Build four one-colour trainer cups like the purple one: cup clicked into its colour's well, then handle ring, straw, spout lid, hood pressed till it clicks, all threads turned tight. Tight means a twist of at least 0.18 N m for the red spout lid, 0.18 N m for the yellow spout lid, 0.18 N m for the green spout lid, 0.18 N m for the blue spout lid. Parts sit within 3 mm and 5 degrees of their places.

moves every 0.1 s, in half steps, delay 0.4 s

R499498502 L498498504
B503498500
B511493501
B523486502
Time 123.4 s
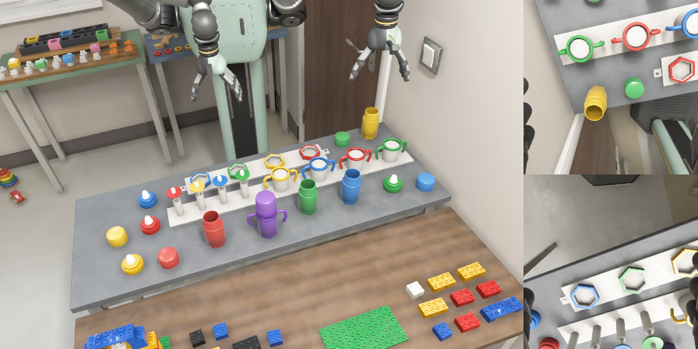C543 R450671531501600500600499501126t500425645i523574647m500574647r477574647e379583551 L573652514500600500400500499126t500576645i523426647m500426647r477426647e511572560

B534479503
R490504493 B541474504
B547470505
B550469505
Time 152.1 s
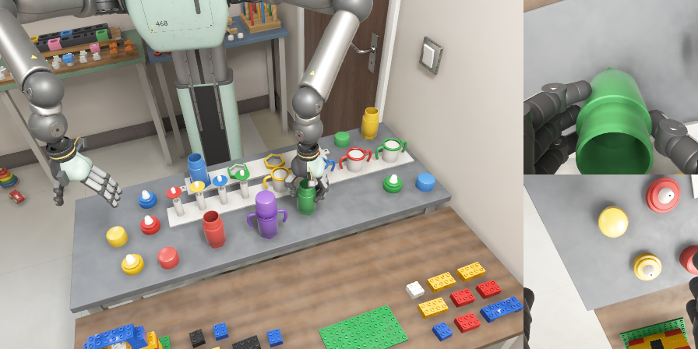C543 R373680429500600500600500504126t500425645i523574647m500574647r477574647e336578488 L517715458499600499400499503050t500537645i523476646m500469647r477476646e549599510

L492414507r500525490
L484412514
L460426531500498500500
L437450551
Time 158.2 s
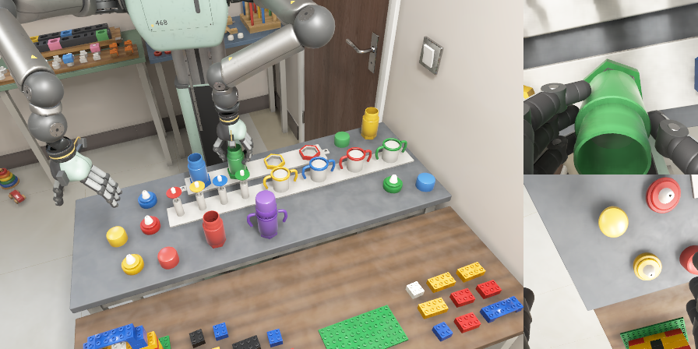C543 R373680429500600500600500504126t500425645i523574647m500574647r477574647e336578488 L462712501501600500400501496053t500537644i523475646m500467647r477475646e523604492

L499416502t500513501i500486500m500490500r500486500
L501408503500500500500t500508500i500491500r500493500e513430511
L501412503t500503500e513432513
L501426503e515448514
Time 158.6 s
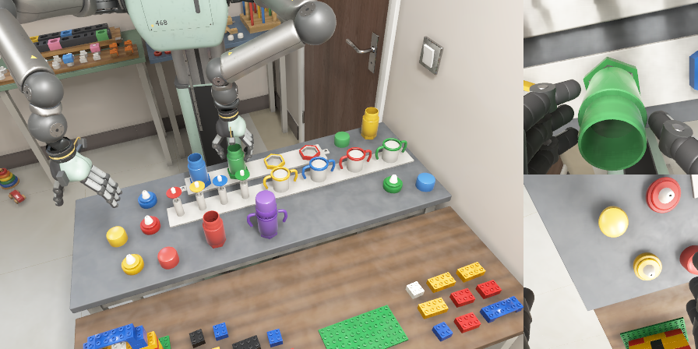C543 R373680429500600500600500504126t500425645i523574647m500574647r477574647e336578488 L462707501501600500400501496066t500543644i523464646m500460647r477463646e524601492

L501450503501500503500t500498500r500499500e513466515
L499472502e511482510
hold
hold
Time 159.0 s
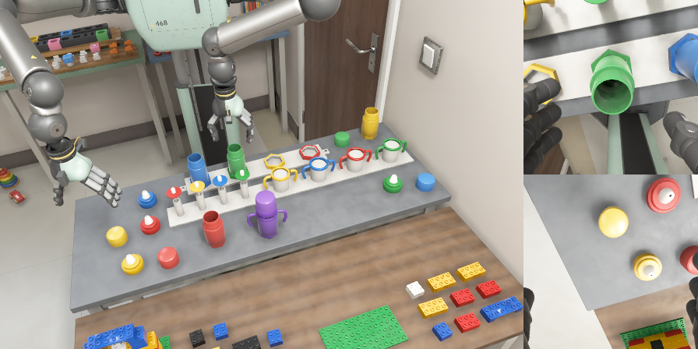C543 R373680429500600500600500504126t500425645i523574647m500574647r477574647e336578488 L462688501501600499400501496086t500554645i523450646m500450647r477450646e527586495

hold
hold
hold
L500500504
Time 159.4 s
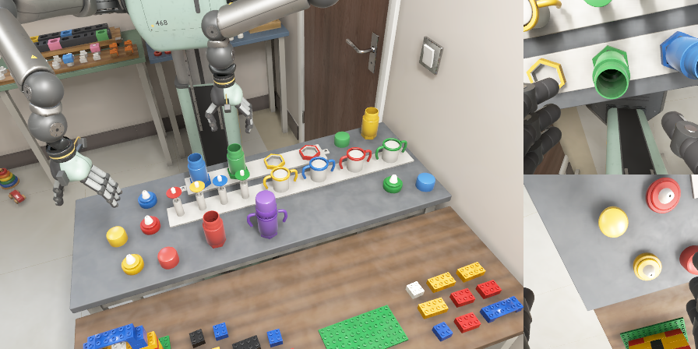C543 R373680429500600500600500504126t500425645i523574647m500574647r477574647e336578488 L462681501499600499400499496085t500552645i523450646m500450647r477450646e529581497

hold
hold
hold
B499500503
B498500512
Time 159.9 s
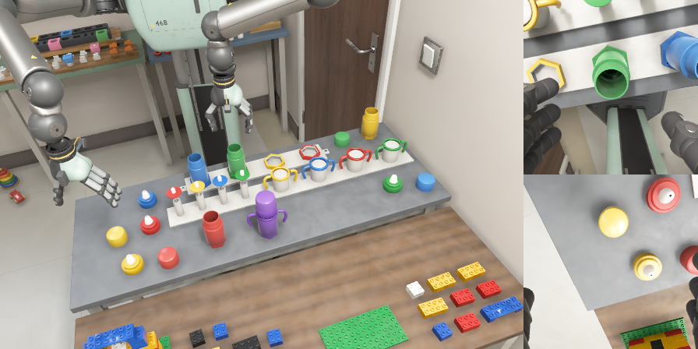C543 R373680429500600500600500504126t500425645i523574647m500574647r477574647e336578488 L462681502500600500400499496084t500552645i523450646m500450647r477450646e529581497

B496500525
L503498504 B494500538
B492501549
B490501559
B489500566
